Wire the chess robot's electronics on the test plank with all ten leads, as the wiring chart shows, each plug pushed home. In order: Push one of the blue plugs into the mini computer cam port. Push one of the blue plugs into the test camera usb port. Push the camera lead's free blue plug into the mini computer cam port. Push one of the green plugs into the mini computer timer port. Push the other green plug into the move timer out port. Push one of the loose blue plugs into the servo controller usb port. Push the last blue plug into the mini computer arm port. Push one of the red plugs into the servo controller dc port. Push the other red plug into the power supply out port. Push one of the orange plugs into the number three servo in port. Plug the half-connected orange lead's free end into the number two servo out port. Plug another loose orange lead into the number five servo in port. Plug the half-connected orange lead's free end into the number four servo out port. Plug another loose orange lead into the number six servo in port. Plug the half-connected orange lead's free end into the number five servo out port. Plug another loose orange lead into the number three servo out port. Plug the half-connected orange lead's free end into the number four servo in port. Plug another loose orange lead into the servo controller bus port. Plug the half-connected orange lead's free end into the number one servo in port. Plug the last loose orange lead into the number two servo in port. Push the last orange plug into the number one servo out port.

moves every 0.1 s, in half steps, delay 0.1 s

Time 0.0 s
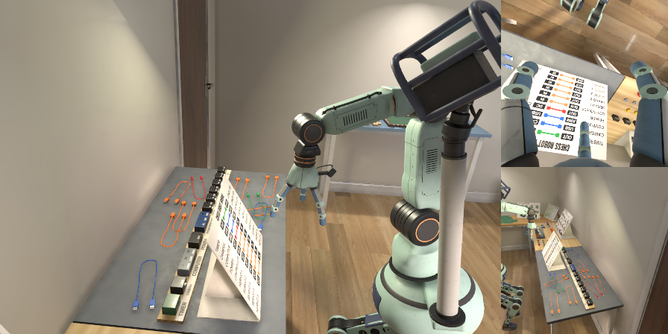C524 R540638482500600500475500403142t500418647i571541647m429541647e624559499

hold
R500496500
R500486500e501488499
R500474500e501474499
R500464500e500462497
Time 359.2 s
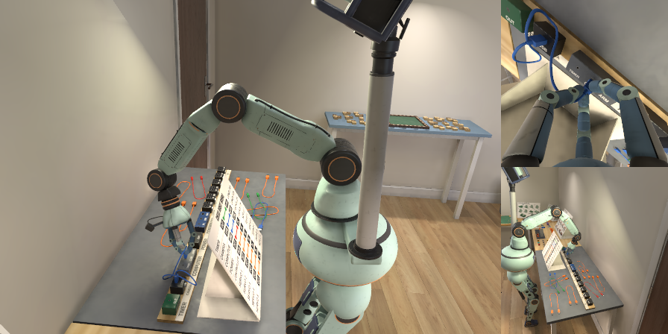C524 R452690500534588467509532594005t500491646i518506645m496501645e487569516

hold
R499514504
hold
hold
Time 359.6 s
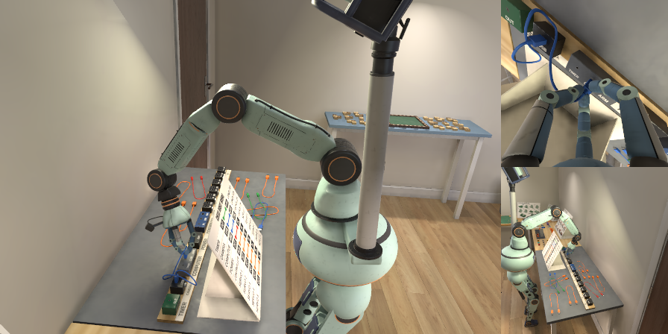C524 R452690501534588466509532594005t500491646i518506645m497501645e487570516

R499508502
hold
Rm510495494
R499504502t500504497i493500498m505498497
R499500502t500495499i497502500m494504500
R499498502t500490500i499503501m487508501
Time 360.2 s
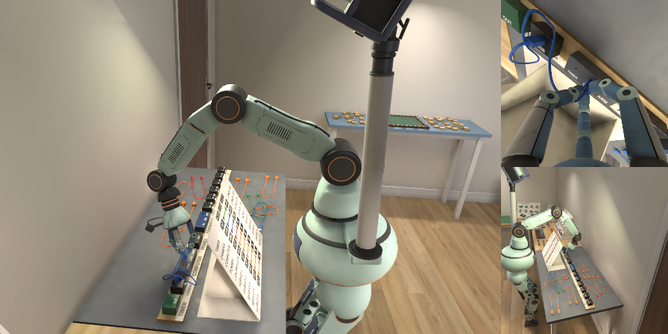C524 R452691501534588467509532594005t500491646i518506645m496501646e487570516

R497494503t500489501i500504501m486509501
R491484506t500490501i500503501
R483472508t500493501m496503501
R478460511
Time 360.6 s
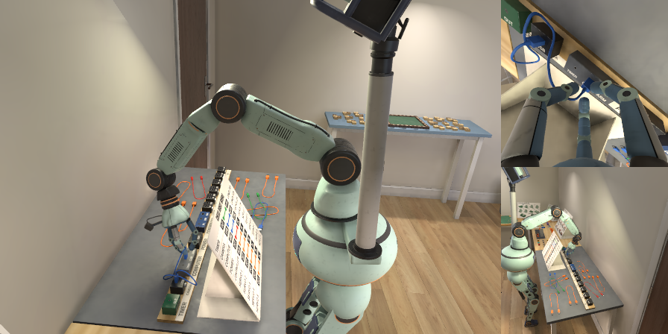C524 R450688502534588467509532594024t500479646i517510646m483509646e487569516

R475456514t500499500
R475454516t500502500
R476456514t500503500
R485470508t500503500
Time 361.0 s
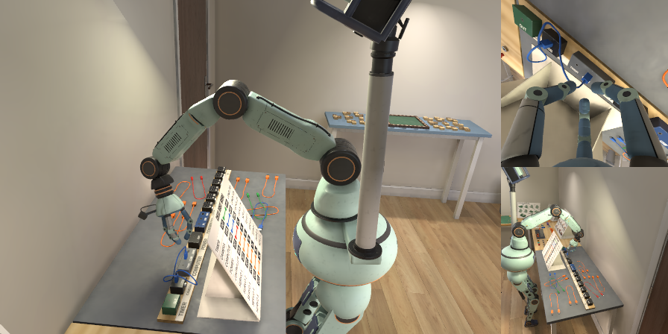C524 R445678505534588467509532594025t500478647i517510646m483510647e489566517

hold
hold
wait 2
Ri501500500
Rt500491503i508504503m492505503
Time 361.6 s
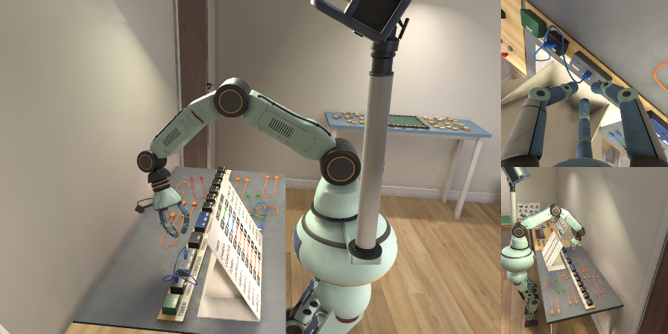C524 R444676505534588467509532594024t500480647i517510646m483510647e489566517

Rt500472506i525514506m475515506
R498500500t500451503i542524503m458525503
Rt500451497i545526497m455526497
Rt500467494i532518494
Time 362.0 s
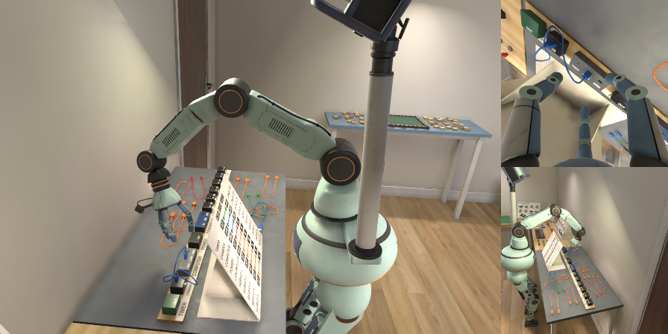C524 R444676506534588467509532594111t500435651i554532652m446532652e489566517

Rt500482495
Rm494503497
hold
Rt500499500
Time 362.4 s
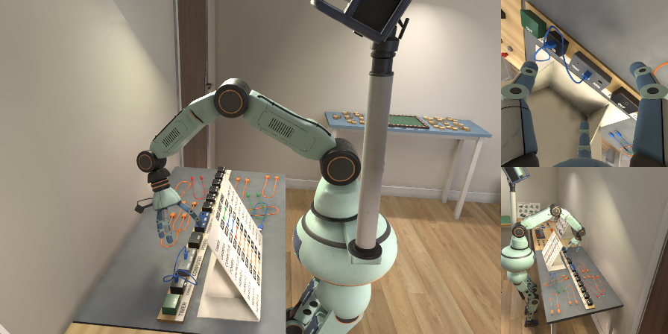C524 R444676506534588467509532594142t500417646i570540647m430541647e489566517

R502496501t500507501i495497500m504497500
R506474507501502504500t500514500i490494500m510494500
R511454520504504507500i490494500m510494500
R529460553506512507500t500509499i491495499m509495499
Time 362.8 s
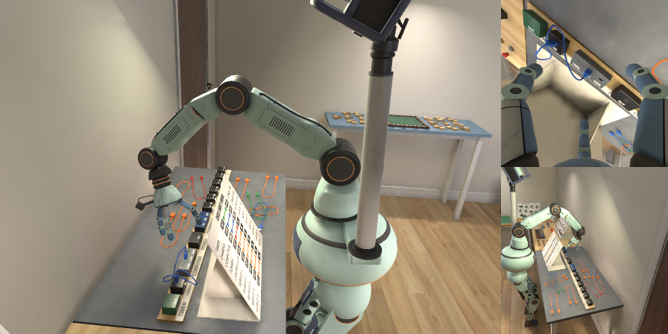C524 R445671507531590468510531595126t500429647i561535647m439535647e492560518

R546482584508520506500t500506500i490495500m509495500
R550496599508524508500t500505500i490494500m510495500
R546500602511524512500t500505500i489494500m510494500
R528504604516522515500t500507500i490494500m510494500
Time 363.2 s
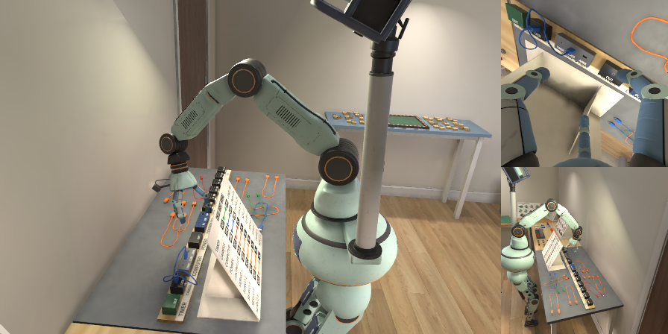C524 R455669528519593469524526593104t500436647i550529647m450529647e502550528

R506508605519520518500t500508500i490494500m510494500
R481514603522518524500t500509500i490494498m510494499
R463518599525514527500t500509500i490494494m510494495
R455520597527510529500t500509500i490494490m510494491
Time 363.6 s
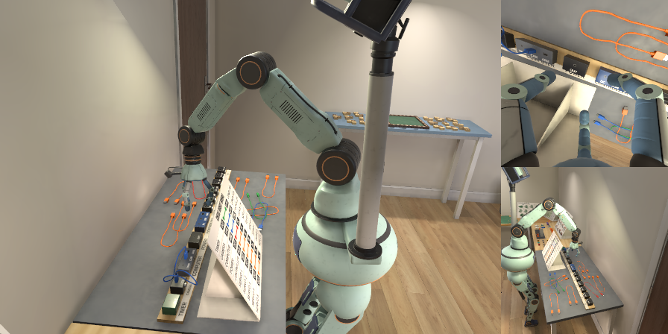C524 R451672551499598482534517593077t500447647i537521644m462522645e506548535

R458520594527510527500t500508500i489494488m512494487
R487518595526512525500t500511494i490494491m510494490
R524514593525514521500t500512491i491495496m510495495
R561508578524516515500t500512489i491495499m509495499
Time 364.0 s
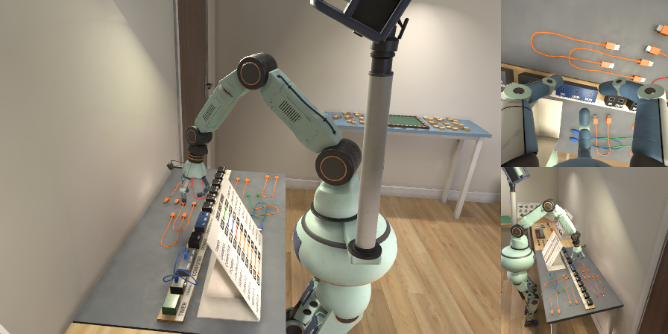C524 R449675572481598501540507591049t500460642i525514633m475514633e508549541

R586502562523516509500t500512491i495497500m505497500
R598500551522514507500t500509495i496498500m504497500
R602502548520514506500t500507497
R602502548520516506500t500505499
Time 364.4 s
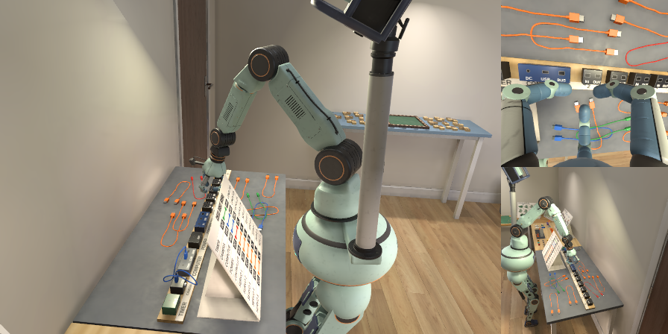C524 R469676585476595519550496586031t500473633i519511633m481511633e517542544

R600502551522516505500t500505500
R599510555521516503500t500505500
R597518564519516502500
R585526573519518502500
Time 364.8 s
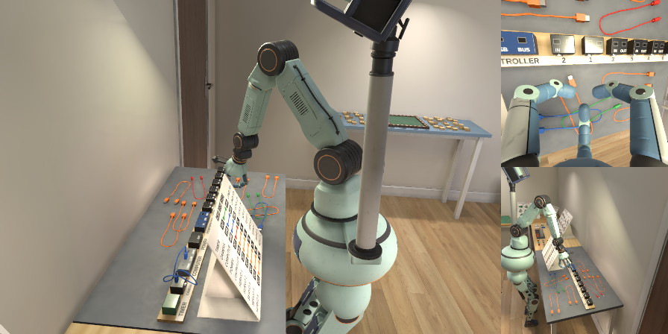C524 R489677598476590536561485578026t500478633i518511633m482510633e524540550

R572536580519516502500
R561544586519516502500
R551548589519516502500
R547552588519514502500
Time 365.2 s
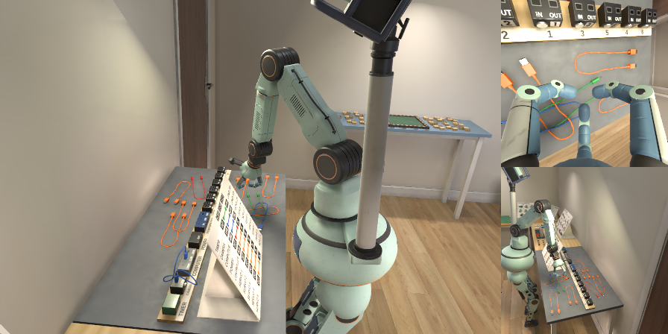C524 R503685616480584550570477568026t500479633i518511633m482510633e525550563

R541556581516512500500
R527560553510508500500
R511558522501504498500
R501538504
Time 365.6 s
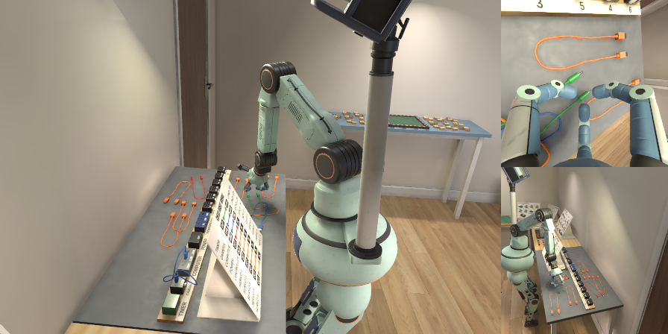C524 R510697629483581556574472561026t500479633i518511633m482510633e525563574

R498514499
hold
hold
R519508518500498500500
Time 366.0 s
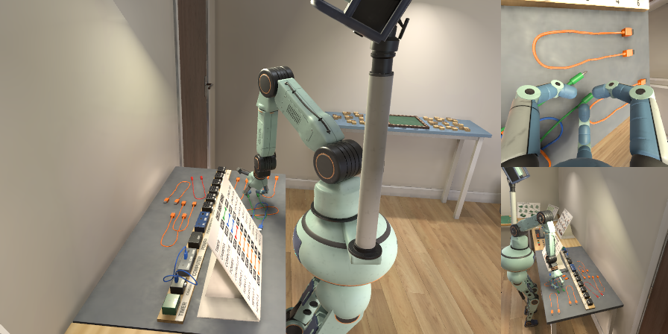C524 R510699628484581556574472561026t500479633i518511633m482510633e525564575

R536516533500496500500
R533522529
R517524512
R505524503
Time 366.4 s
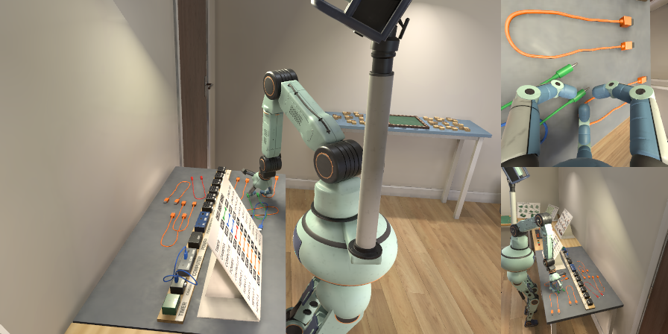C524 R516704634483581556573472563026t500479633i518511633m482510633e529568580

R500520500
R500512500
hold
hold
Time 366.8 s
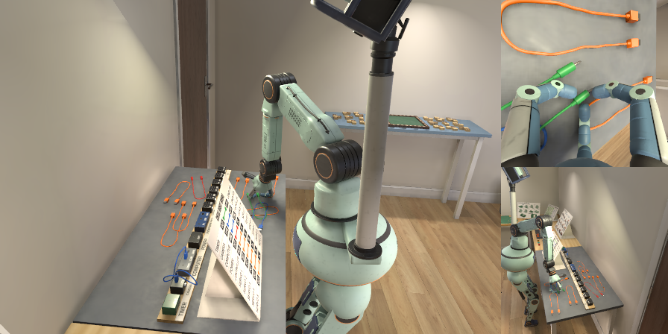C524 R516706634483581556573472563026t500479633i518511633m483510633e529571581

Rm499500500
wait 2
R500504502t500505500i495497500m504498500
R500506502
hold
R498504500t500504500i495497500m503497501
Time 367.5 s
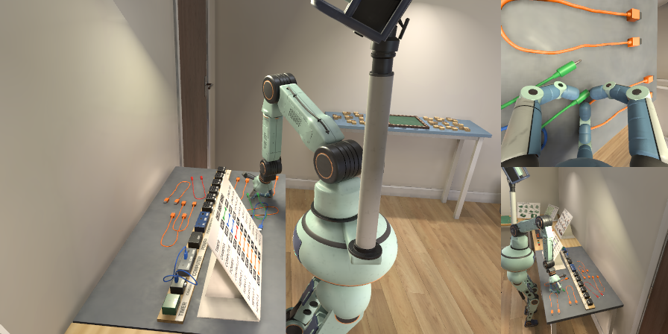C524 R516707634483581556573472563017t500484633i514508633m486510632e529571582

Rt500504500i495497500m503497501
R499504502t500504500i495497500m503496500
R499504502t500504500i495497500m504496500
Rt500499500i498498500m500498500
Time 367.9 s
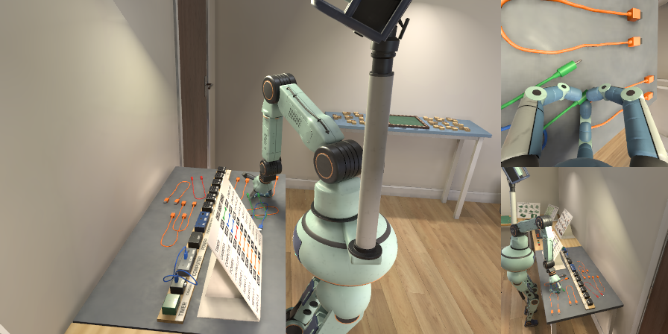C524 R516707634483581556573472563010t500487633i509506633m488509634e529571582

Rt500503497i495497496m505495496
Rt500505496i493496495m507494494
Ri494497496m506494495
Rt500506497m507494495
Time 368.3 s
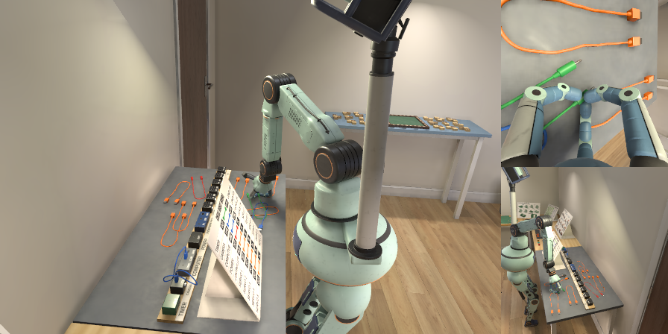C524 R516707634483581556573472563007t500487633i506503630m489509633e529571582

Ri496498498
Rt500507496i496497498m508493494
hold
Rt500507495i495497497m509492492
hold
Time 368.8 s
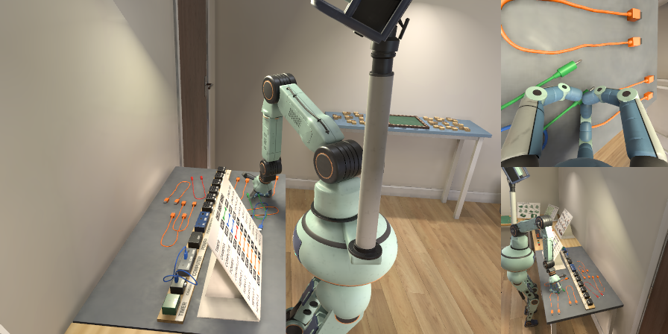C524 R516707634483581556573472563005t500488633i504502629m489509634e528571582

Rt500508494i495497497m511491491
R499502502
R498478499502498501500
R499446494t500509494i495497498m511490491
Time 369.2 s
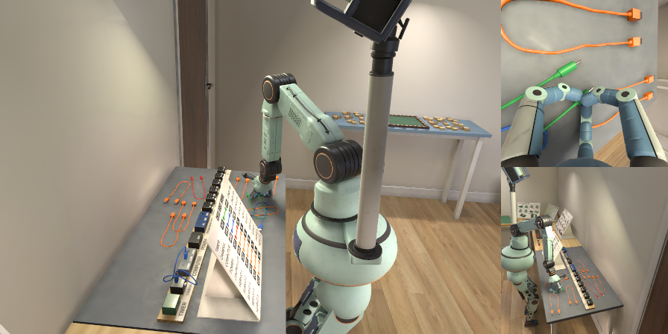C524 R516705634483581556572472563003t500488633i502501627m490510633e529570581

R496428466498492499500t500507495i498499500m508491493
R494424432492486492500
R494430411489482486500t500508494i499499500m507491492
R492436403486478485500t500509494i498498499m508490491
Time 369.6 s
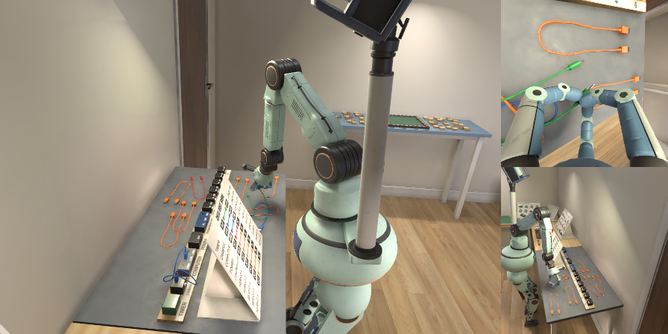C524 R515689621482584551565471570001t500488633i500501626m492510633e530553570

R491436401486474485500
R490434404487472487500t500510494i497498499m509489491
R488422414489472488500
R485408427493472489500
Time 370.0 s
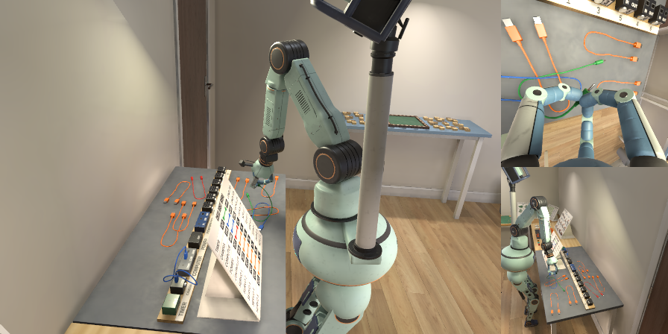C524 R513675600482590541547472584001t500488633i500501626m492510633e534536552

R481398447501472494500
R478392466503472497500
R477386479505474497500
R474384486508474498500
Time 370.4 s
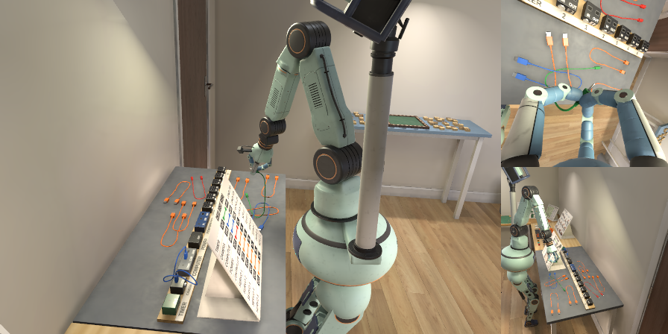C524 R509651592477589539528468590001t500488633i500501627m493510633e547522529

R466386487510472498500
R463390490508470498500
R455390492507470496500
R451394493507468496500
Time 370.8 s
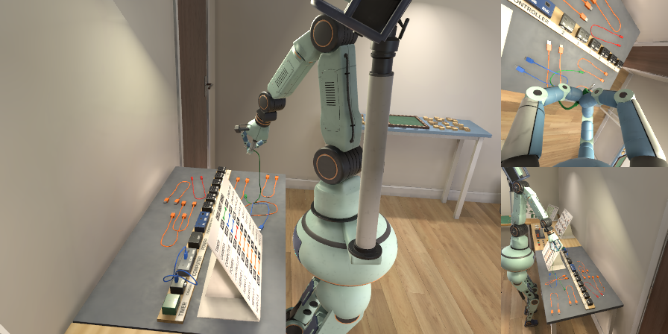C524 R501627589470587539508461592001t500488634i500501627m493510633e560516512

R464428496505478497500
hold
R496498501m508489492
Rt500508495i500499501m506490494
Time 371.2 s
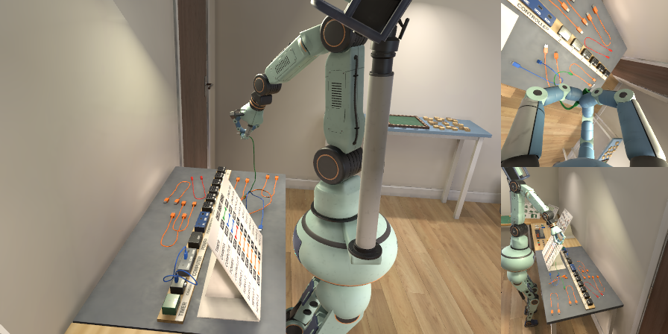C524 R496617588468587538498459591001t500488634i500501627m493510633e563516509

hold
hold
hold
hold
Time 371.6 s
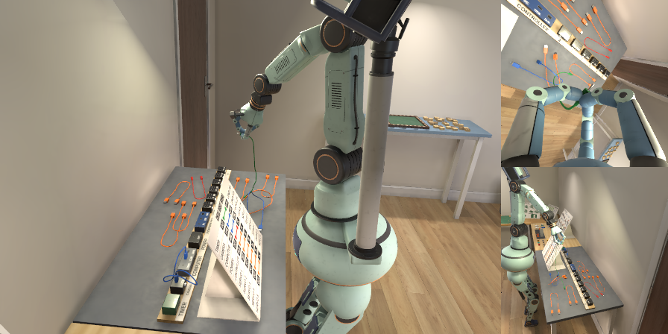C524 R496617588468587538498459591001t500488634i500501627m493510634e563516509

hold
hold
hold
hold
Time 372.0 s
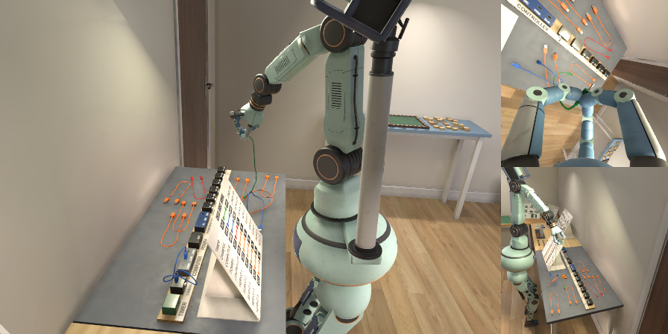C524 R496618588468587538498459591001t500488634i500501627m493510634e563516509

hold
hold
R496492499500496500500
R477456497501484498500
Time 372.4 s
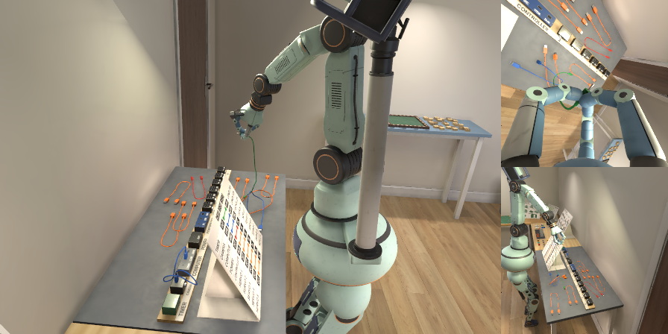C524 R496617588467587538497459591001t500488634i500501627m493510634e563516509

R454418496505472495500
R439402494507466494500
R432406491504464493500t500509494i499499500m506489493
R419418488502460489500t500510493i498498499m507489492
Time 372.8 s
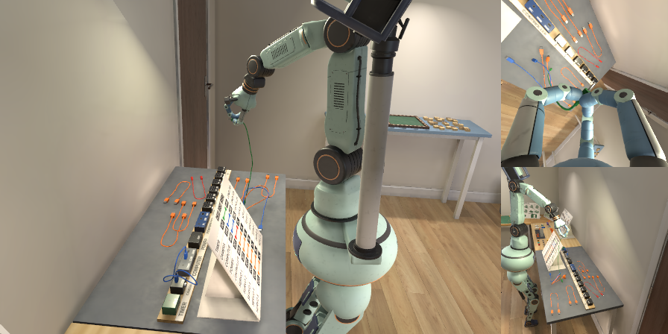C524 R484598587463587533474456586001t500488634i500501627m493510634e564516507

R412436486500460490500t500511493i497498499m508488491
R442464491501474494500t500511492i497498498
R481488496
R500498498t500510493i498498499m507489492
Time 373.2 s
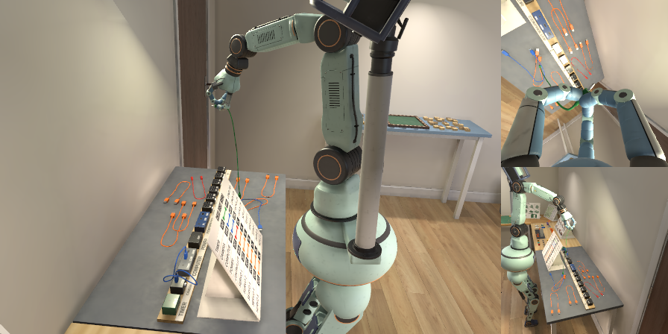C524 R472589584462589526456458579001t500488634i500500627m493510634e559516512

Rt500508494i500499500m505489493
hold
hold
hold
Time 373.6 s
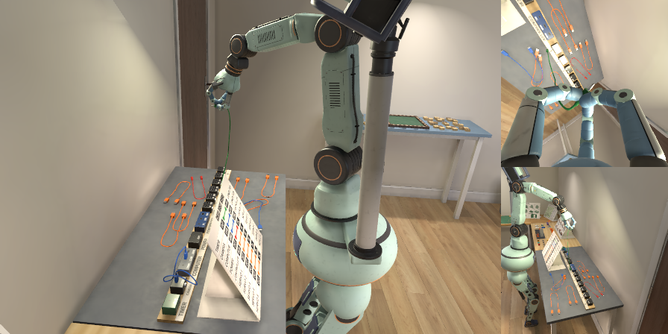C524 R472589584462589526456458579001t500488634i500500627m493510634e559516512

hold
hold
hold
hold
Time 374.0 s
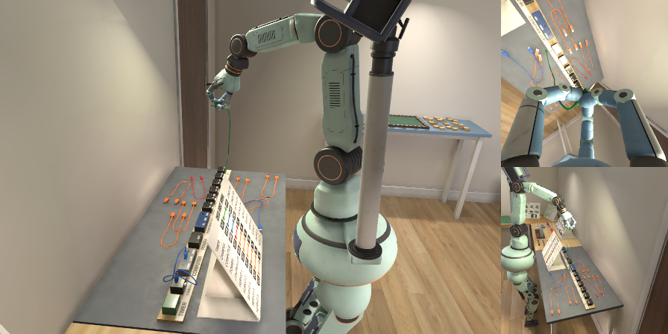C524 R472589584462589526456457579001t500488634i500500627m493510634e559516512

hold
hold
hold
hold
